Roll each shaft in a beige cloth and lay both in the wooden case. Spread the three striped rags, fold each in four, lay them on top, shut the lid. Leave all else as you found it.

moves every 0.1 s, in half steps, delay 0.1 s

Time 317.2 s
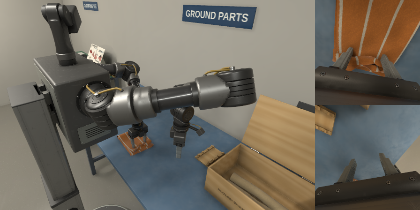C529 R525653416500600500478500403060e554553372 L471697478500600500580500561072e459597530

L516500478
L516500478
L516500478
L516498478
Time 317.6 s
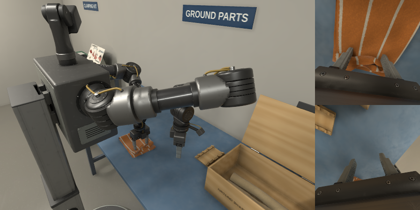C529 R525653416500600500478500403060e554553372 L474697474500600500580500561072e461598526

L516496478
L513488484
L510476488
L508462491
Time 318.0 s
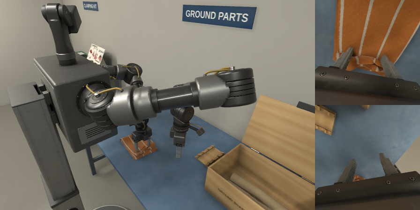C529 R525653416500600500478500403060e554553372 L477696470500600500580500561072e463598522

L503456494500500500497
L493456507500500500508
L484458520500500500504e498460522
L470460541e486458542
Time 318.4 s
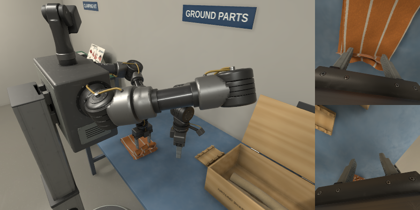C529 R525653416500600500478500403060e554553372 L478688469500600500580500561070e465592522

L460458556500500502504e473464560
L450456566e463462571
L447456570500500502497
L452458565
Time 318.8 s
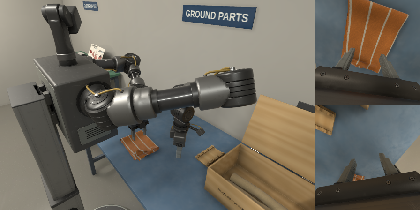C529 R525653416500600500478500403060e554553372 L471679479500600500580500561064e460584533

L458464555
L468472543
L476480532
L487488518
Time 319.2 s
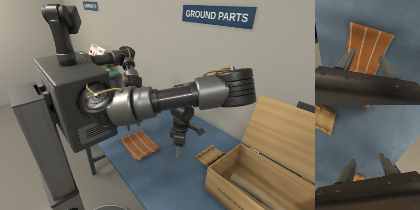C529 R525653416500600500478500403060e554553372 L462672490500600499580500561061e452577544

hold
hold
hold
L492496511
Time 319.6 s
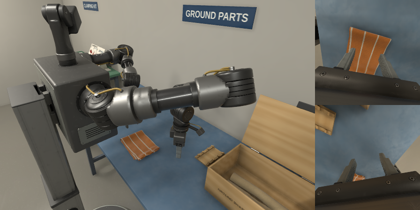C529 R525653416500600500478500403060e554553372 L461670493500600500580501561061e450576547

L483490525
L472484544
L462478556
L452472573
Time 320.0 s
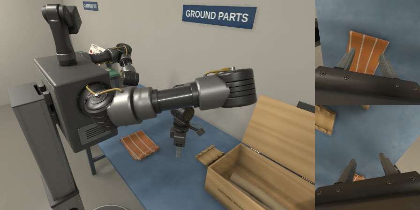C529 R525653415500600500478500403060e554553372 L458669497499600500580501560061e446575551

R498500502 L447470582e410466563
R490502510500506500500 L442468587e395460565
R480506523500512500503 L442466587
R469512537500520500500 L441464589
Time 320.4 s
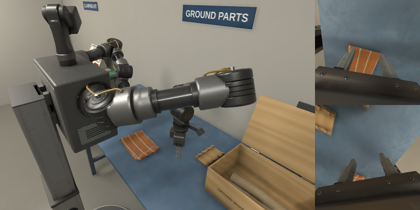C529 R524653416500600500477500403060e554553373 L448663512500600500580500560061e428568563

R459518550500526500504 L441468589
R451520560500532500500 L441466591
R444522565500536500500 L441466591
R441522567500538500500e479512620 L441466589
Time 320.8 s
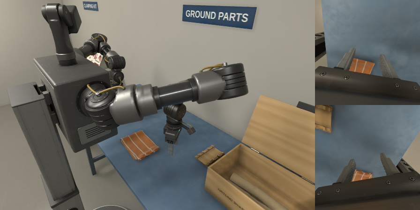C529 R517656425500600500461500408064e554555389 L436656530500600499580501560061e402563573

R441522567500538500504e471512619 L442466587
R443522567500538500500e466514612 L439466589502504500500e377484496
R443522567500536500500 L440466587502508500500e388476488
R446522562502534500500 L438468584502512500500e395488483
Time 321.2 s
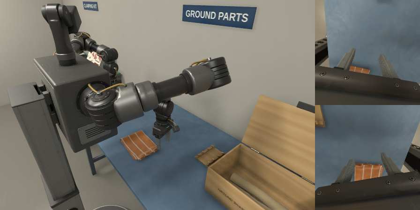C529 R505661439500600500438500421068e549558412 L425649548500600499580500560061e375560575

R454518555502530500500 L441468581500516500500e404500481
R464514542500524500500 L447474572500518500500
R474510532500518500503 L455476561502516500500
R485506518 L463482546502512502500
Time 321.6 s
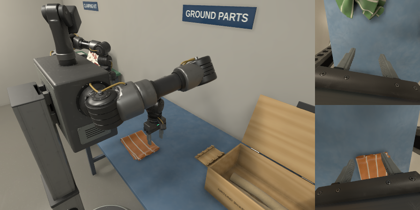C529 R496665450500600500423500436068e542561428 L413643564500600499586500551061e355559571

L474486534502508502500
L487492518
L497496506500502500500
hold
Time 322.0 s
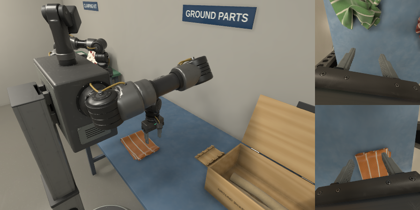C529 R494666452500600500421500439071e540562431 L407640571500600500589500546061e349561570

hold
hold
L500500500
hold
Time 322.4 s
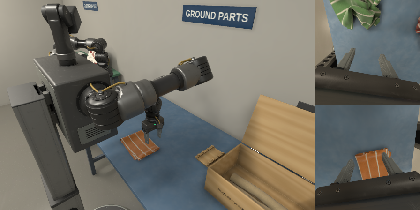C529 R494666452500600500421500439071e540562431 L407640571500600499589500546061e349561570

hold
B500500505
R500500500500502500500 B500500518
L498500500 B500500538
R498498502500500500500 B500500554
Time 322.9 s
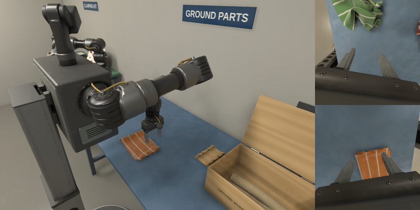C529 R493666455500600500422500437071e540562433 L403640571500600500588501548061e346561569

R495498503 B500500562
L494500501 B500500560
B500500550
B500500533
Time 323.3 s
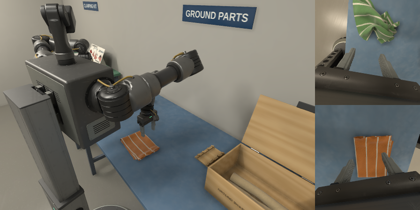C529 R485665469500600500434500425071e536562454 L376641569500600499578500562061e323561557

L507498497
R507502497 L508498499
R505502497
hold
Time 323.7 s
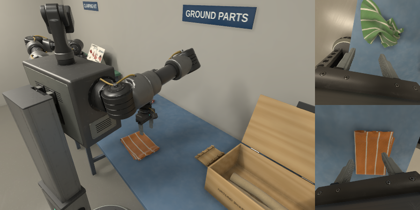C529 R484666472500600500437500422071e534562462 L371640567500600500576500565061e315561551

R498498500
hold
hold
hold
